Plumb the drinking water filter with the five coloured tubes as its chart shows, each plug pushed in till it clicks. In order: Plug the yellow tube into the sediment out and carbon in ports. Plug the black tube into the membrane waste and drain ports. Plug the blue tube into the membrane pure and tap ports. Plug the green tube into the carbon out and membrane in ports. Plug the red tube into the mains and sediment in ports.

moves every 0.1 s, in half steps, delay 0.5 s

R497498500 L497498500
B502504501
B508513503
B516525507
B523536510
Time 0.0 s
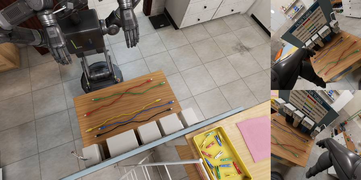C568 R418646360500600500528500404096t515488623i521606624m504606625r487607622l472604602e339628373 L490646385500600500471500596096t515512623i521394624m504394625r487393622l472396602e514633472

B528544512
B531549512
B531550513
B528545512
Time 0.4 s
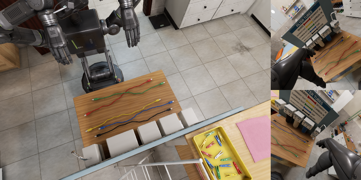C568 R421645359501600500529500404096t515488623i521606624m504606625r487607622l472604602e342628373 L493645385501600500471500596096t515512623i521394624m504394625r487393622l472396602e516633472

B523538510
B518529508
B511518505
hold
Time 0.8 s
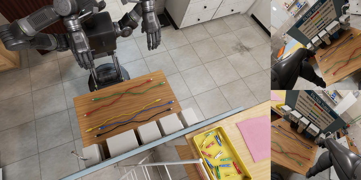C568 R450646353500600500532500405096t515488623i521606624m504606625r487607622l472604602e366628365 L520646382500600500467500594096t515512623i521394624m504394625r487393622l472396602e536633470

hold
B500500500
R500492503e512498492 L500492503
R509480503e518494484 L509482503e496480510
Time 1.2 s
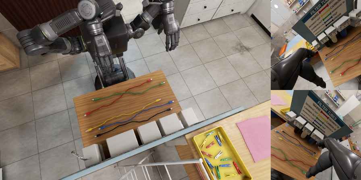C568 R470646350499600500535500406096t515488623i521606624m504606625r487607622l472604602e387628358 L540646380499600500465500594096t515512623i521394624m504394625r487393622l472396602e555633469

R506464505499500501500e516484482 L504464504499500501500e488458516
R496450504e515474487 L496448504e484444515
R492440503e515468492 L493438502499500499500e482440511
R494448500e511468497 L494448500e488446508
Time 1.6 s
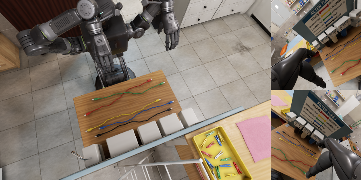C568 R469645350500600500535500406096t515488623i521606624m504606625r487607622l472604602e389628358 L538645381501600500465500593096t515512623i521394624m504394625r487393622l472396602e556633469

R499456499e508468497 L497454497e492450506
R501458496e506468497 L501458496e493452504
R500460494e504468498 L501460496e494452503
R500460494e504468498 L500460497e494452503
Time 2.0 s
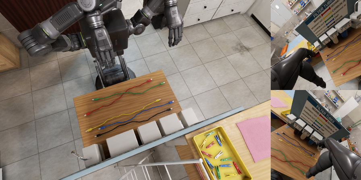C568 R471636351500600499535499406096t515488623i521606624m504606625r487607622l472604602e393624355 L540637382500600499464501593096t515512623i521394624m504394625r487393622l472396602e555625471

R498462496e506470497 L498460496e496452502
R498470496e504474493 L498468496501500501500e499456501
R498484496e504484490 L498484496e501468501
hold
